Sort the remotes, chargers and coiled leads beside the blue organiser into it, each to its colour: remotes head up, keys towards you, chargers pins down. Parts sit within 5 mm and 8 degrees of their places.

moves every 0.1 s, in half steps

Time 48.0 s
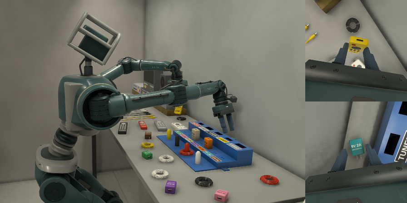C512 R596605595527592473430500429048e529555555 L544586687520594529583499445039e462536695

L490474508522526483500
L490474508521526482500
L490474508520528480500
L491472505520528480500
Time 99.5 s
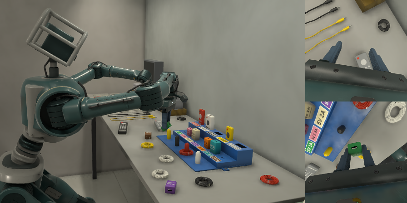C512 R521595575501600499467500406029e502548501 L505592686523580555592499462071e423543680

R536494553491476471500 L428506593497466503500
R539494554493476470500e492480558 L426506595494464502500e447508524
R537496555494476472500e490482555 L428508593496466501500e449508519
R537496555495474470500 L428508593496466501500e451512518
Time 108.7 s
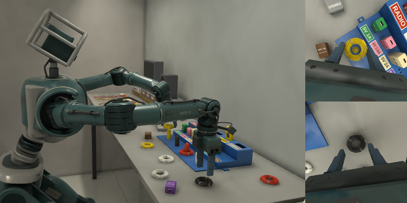C512 R551608488501600499533499406060e484554453 L526602604520588543590500457058e462546634

hold
L499500498497500499500
hold
hold
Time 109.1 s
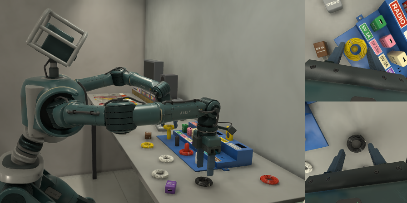C512 R551608488501600499533499406060e484554453 L527602604521588542590499457058e462546633

L498512501500500500507
L498524501
L498536501
L500540500
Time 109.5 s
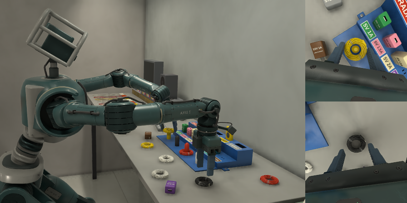C512 R551608488501600499533499406060e484554453 L526608604521588542590499457058e462548633

L500542500
L500538500
L500530500
L500520500
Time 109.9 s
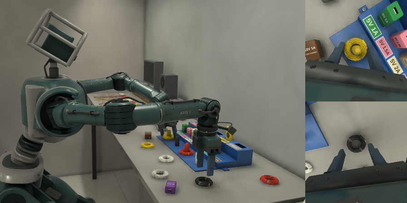C512 R551608488501600499533499406060e484554453 L526615604521588542590499457058e463552633

hold
hold
hold
R500512500500500500516 L500502500500500500513
R497526499
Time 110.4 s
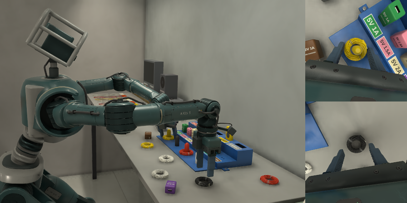C512 R551610488501600499533499406068e484554453 L526616604521588542590499457065e463553633

R497532499
R499530498
R500526500
R500522500
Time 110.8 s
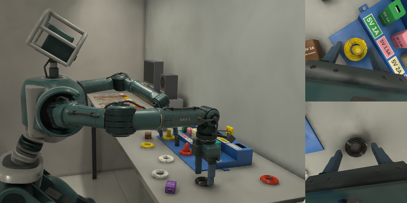C512 R551616488501600499533499406076e484556453 L526616604521588542590499457071e463553633

R500520500
R500518500
R500514500
hold
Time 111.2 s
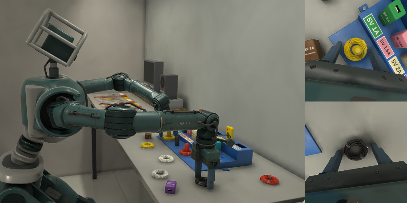C512 R551619488501600499533499406076e484557453 L526616604521588542590499457071e463553633

R500500500
hold
R500498500500500500460
R500500500500500500460
R500500500500500500460
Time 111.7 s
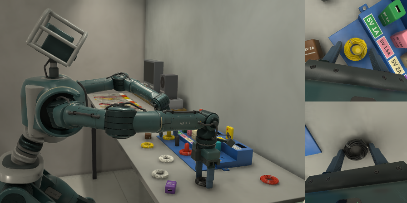C512 R551619488501600499533499406060e484557453 L526616604521588542590499457071e463553633

R500500500500500500460
R500500500500500500460
R500500500500500500490
R500496500500500500490 L500496500
R501482502500500500490 L500480500
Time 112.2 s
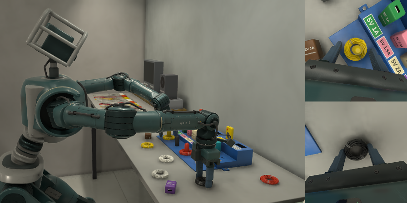C512 R551618488501600499533499406057e484557453 L526615604521588542590499457071e463553633

R499466509 L498462501498500501500
R495456532 L491448505489496506500
R489454557e511474517 L481444511480492509500
R487458581 L465448526474488512500
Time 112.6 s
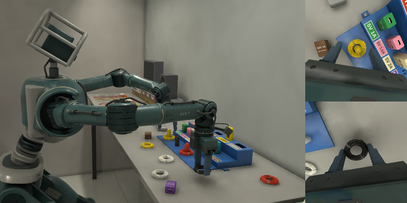C512 R550610496501600499533499406057e485554454 L524605605516593534592499460071e461548637

R483462598 L449454536471486513500
R480468608 L441464543467486514500
R481472609 L440472546466486512500
R481478609 L438480546466486512500e446500584
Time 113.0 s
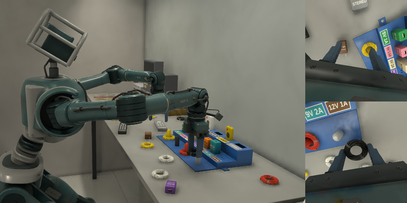C512 R545603518501600499533499406057e491550463 L511597614505599513595499470071e453547654

R481480609e532478563 L436484547468486512500e441508582
R481482611e529476568 L436486547467488510500e435516579
R480484614e527478573 L437492549466488511500
R481490611 L439494548465486509500
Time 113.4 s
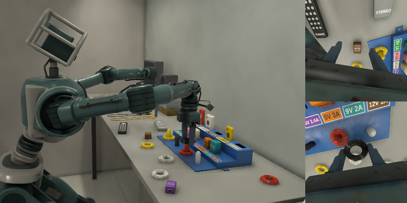C512 R541600542501600499533499406057e497545478 L498595624498599488598499479071e439549670

R481492611 L439494548467486508500
R481496611 L437496549467486508500
R481500609500500500500 L438500546466488506500
R481508605e509498588 L439504548465486504500
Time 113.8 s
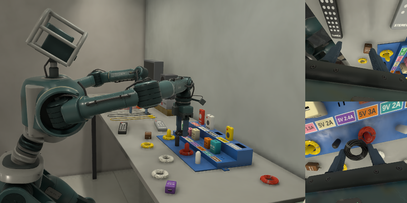C512 R537599565501600499533499406057e501545496 L485594634497593464599499489071e422556683

R483514594e504500581 L439506548465486504500
R490522570 L438510546465486504500
R493526545 L440516546465488502500
R497520520 L443526542465488502500
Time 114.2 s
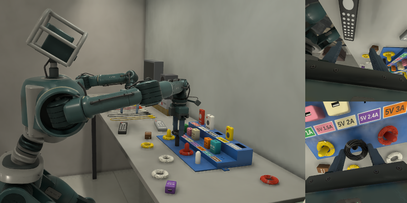C512 R534604578501600499533499406057e502546509 L472597644500581441600499499071e402563689

R498508507 L449532536467488502500
L465538519473490501500
L479538508478492499500
L492526501489496500500
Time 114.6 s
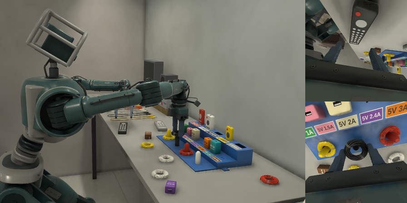C512 R534604578501600500533499406057e502547510 L465605647504569428600500506071e389567691

hold
hold
hold
R500510500500500500507
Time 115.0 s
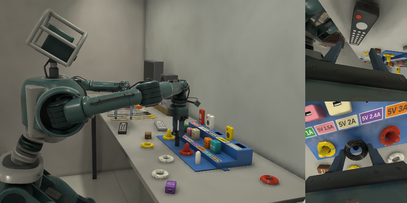C512 R534604578501600500533499406057e502547510 L465605647504569428600500506071e388567691

R500524500
R500536500
R500540500
R500542500
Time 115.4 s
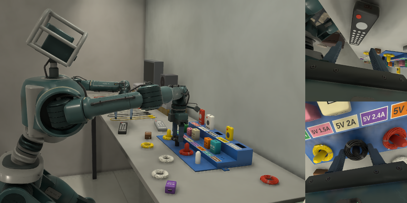C512 R534612578501600500534499406057e503550510 L465605647504569428600500506071e388567691

R500540500
R500530500
R500520500
hold
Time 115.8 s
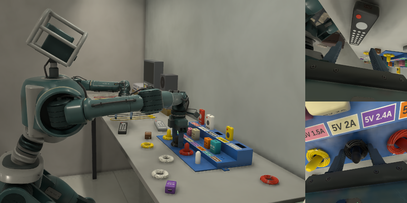C512 R534618578501600500534499406057e503553510 L465605647504569428600500506071e388567691

R500502500
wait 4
R500502500
hold
hold
R498502501500500500515 L500526489
Re499492503 L501550478
R500502500 L500554477498500501500
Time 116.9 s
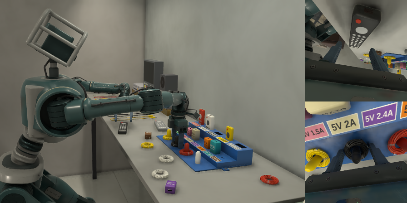C512 R534618579501600500534499406070e503553510 L465610645504569428600500506071e388568690

L500540483
L500528487
L501518491
L500510496
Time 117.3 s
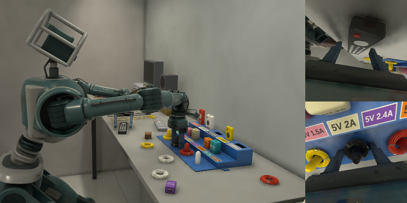C512 R534618579501600500534499406072e503552510 L465617642504568427600500506071e389570690

Le504492500
hold
hold
hold
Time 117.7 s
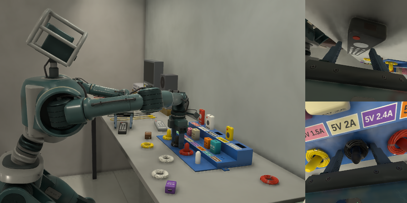C512 R534618578501600500534499406072e503552510 L465617642504568427600500506071e389569690

L500500500500500500460
L500500500500500500460
L500500500500500500460
L500500500500500500460
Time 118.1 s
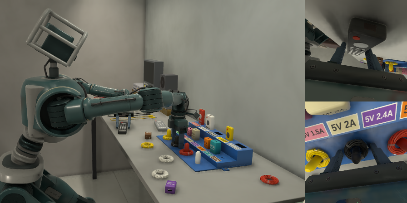C512 R534618578501600500534499406072e503552510 L465617642504568427600500506046e389569690

L500500500500500500460
L500500500500500500460
R500496500 L500496500502500499490
R500482500 L502482499504502500490
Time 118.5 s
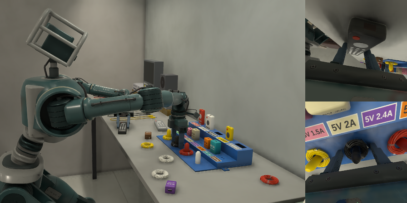C512 R534617579501600500534499406072e503552510 L465617642504569428600500506044e389569690

R499462498499504503500 L505466496508504499490
R497448492498516507500 L519456493517512500500
R496442484498528511500 L533454490526518501500
R498446471497534514500 L546456487532522499500
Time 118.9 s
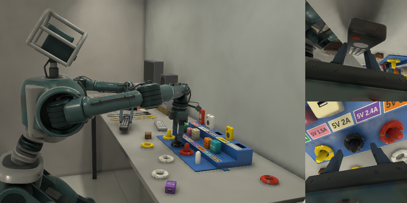C512 R534607576496600499520500402072e502549509 L470608641497579438600500496044e396567690

R498450460497536516500 L551460483533522496500
R498456454499536515500 L556464484533522496500
R498466448499536515500 L558468485532520495500
R499472445500536517500e493488453 L560470484533520492500
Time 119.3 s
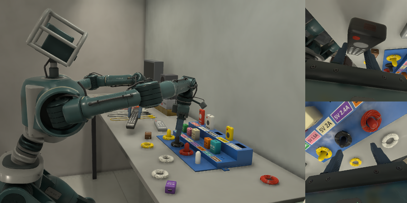C512 R533598566484599500494499400072e502546503 L482601637492591460598500481044e415561686

R500474442502536516500 L561470482533522492500
R499478441504536516500 L562470483533522490500
R499482439504536516500 L565470485532522488500
R499486441506536515500 L563472485530522489500
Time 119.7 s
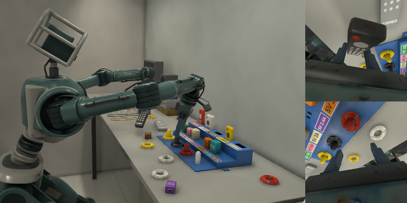C512 R533594554475596508468500405072e501545491 L495595634494598483594500465044e431554678

R500488442506536515500 L565472485529522487500
R499490441506536515500 L566470482531522484500e553460446
R500492442507536514500 L567470484531522484500e546460445
R502494442509536512500 L568470483530522483500
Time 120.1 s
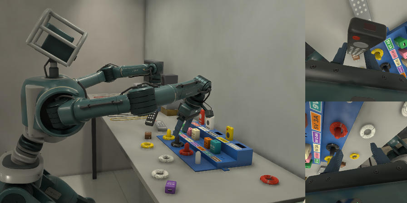C512 R534592541469593521444500417072e498547478 L509589631502600505587501451044e443546666

R504496441509536512500 L568472483527522481500
R504496441511536513500e474508441 L570470483527522480500
R505498443511536513500 L570472483527522480500
R505502443512536510500 L572470482526522478500
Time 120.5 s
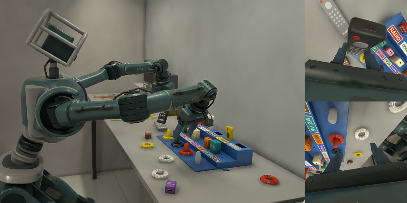C512 R535592529469588536424500435072e492549466 L524583627518595523578500437044e450541655

R505504443512536508500 L572470482526522478500
R507506444512536508500 L572470482525522476500
R509508443514536508500 L573470479523522475500
R509512443515536507500 L576470481523522475500
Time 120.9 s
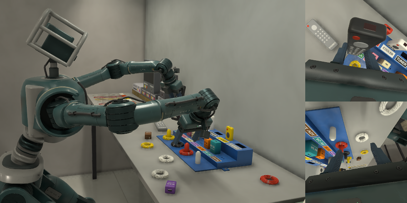C512 R536593517476582552410500457072e484554454 L539577623538586535567501426044e455538645

R510514445515536505500 L573470479521522475500
R510520447515538505500 L567472480518520474500
R510526452515536505500 L554478484513518478500
R510534462514532503500 L533486490508512486500
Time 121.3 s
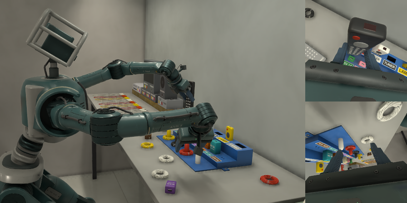C512 R538598507488575565402500482072e475559444 L552571620556573539556501417044e458538638

R508536476511528500500
R504524488506518500500
hold
hold
hold
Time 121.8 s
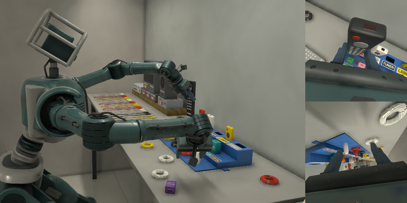C512 R539602505495572569400501492072e470562441 L553571620557573538556500417044e458538638

hold
B500500495
B500500482
B500500464
B500500448
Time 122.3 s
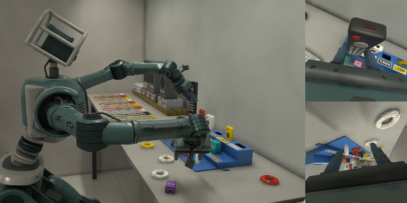C512 R537602498498572569400501497072e465562437 L556571612559573535552500414044e462538635

B501500438
B501500438
B500500446
B500500461
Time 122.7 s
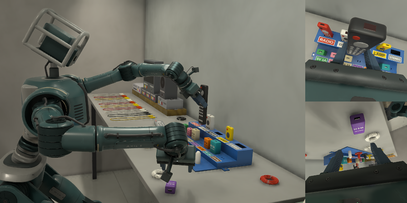C512 R525602474510572569401501514072e444562427 L563571584564573525536501407044e475538622

B500500479
hold
hold
L500498500
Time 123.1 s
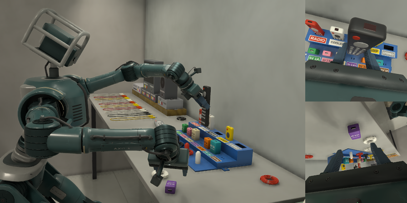C512 R522602470513572568402501518072e439562426 L564571578565573523533500406044e477538619

hold
hold
hold
R496512501500500500476 L513504501
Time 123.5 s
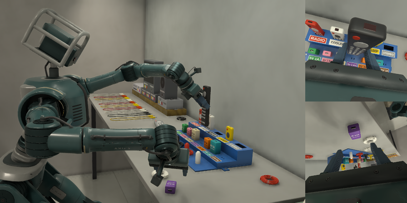C512 R522602470513572568402501518072e439562426 L564571578565573523533500406044e477538619

R494524502 L529508502
R496520501 L542518504
R498508501 L548522502
R500500500 L542526504
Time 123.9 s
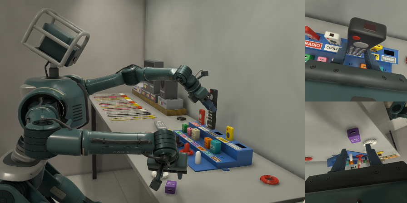C512 R521605470513572568402501518048e439562425 L573575579564573523533501406044e479542613

L529526504
L516516503
hold
hold
hold
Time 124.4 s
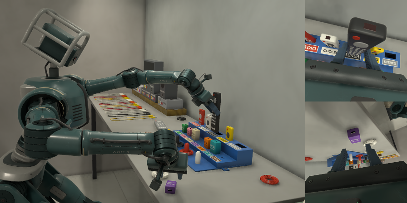C512 R521605470513572568402501518048e439562425 L576578579565573523533501406044e480545610

hold
hold
L498498501
hold
L498498501
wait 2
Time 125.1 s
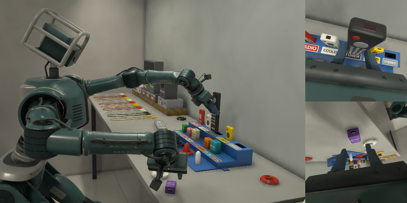C512 R521605470513572568402501518048e439562425 L576578579565573523533501406044e480545610

L519502506
L538506511
L531510508
L511508502
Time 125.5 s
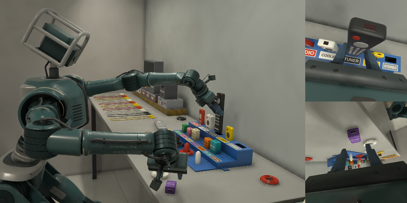C512 R521605470513572568402501518048e439562425 L581580581564573523533500406044e480548604

L500508500
L500514500499500498500
L500524500
L500530500
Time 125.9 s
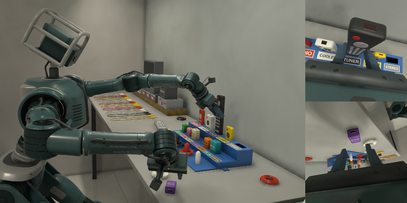C512 R521605470513572568402501518048e439562425 L581583581565573523533500406044e480549605

L498538501
L498544501
L500544500
L500538500
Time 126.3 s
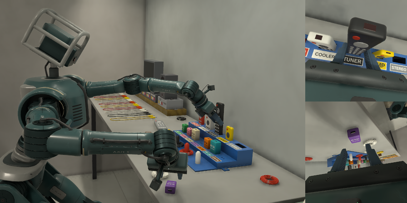C512 R521605470513572568402501518048e439562425 L581591581565572523533500406044e481553608

L499528498
L500518500
L500506500
hold
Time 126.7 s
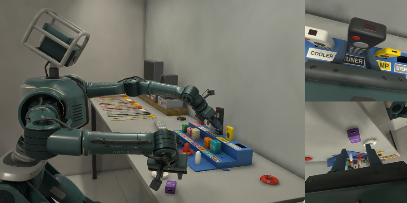C512 R521605470513572568402501518048e439562425 L581596581565573522533500406044e481555608

hold
R502526510 L501500502500500500513
R503550520501502502500
R504554522
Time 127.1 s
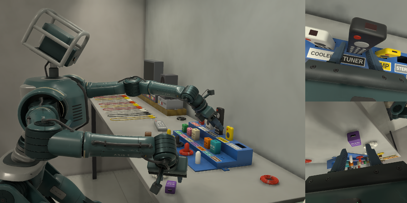C512 R521610472513572568402500518048e440563426 L581596581565573523533500406057e481555608

R504540516
R502528512
R501520508
R501510504
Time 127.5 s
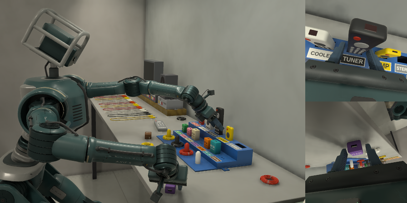C512 R522617475513572568402500518048e441564426 L581596581565573522533500406057e481555608

hold
R500500500
hold
R500500500500500500460 L500500500500500500519
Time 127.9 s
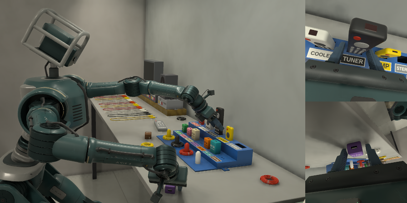C512 R522617475513572568402500518048e441565426 L581596581565573522533500406057e481555608

R500500500500500500460
R500500500500500500460
R500498500500500500465
hold
hold
